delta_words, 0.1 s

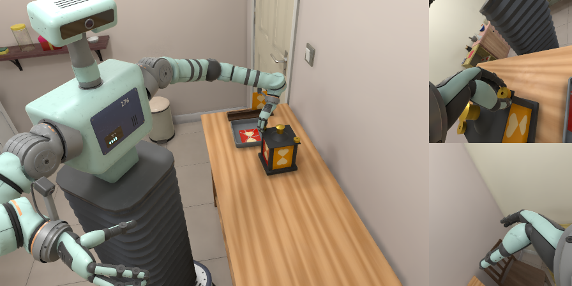R -149 426 270, 90 27 35, 36 -1 -93, 81, tips 13 -10 103, 18 89 104, 3 90 105. L 167 833 1107, 0 100 0, 48 0 88, 21, tips 13 -23 104, 21 -57 105, 6 -57 105. Base. Camera 1008, -4 63 77, 100 6 0

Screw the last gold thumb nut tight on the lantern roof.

R right 0 tipaway 0 L right 0 tipaway 0 close 4t501500500i500501500m500501500 B500500500
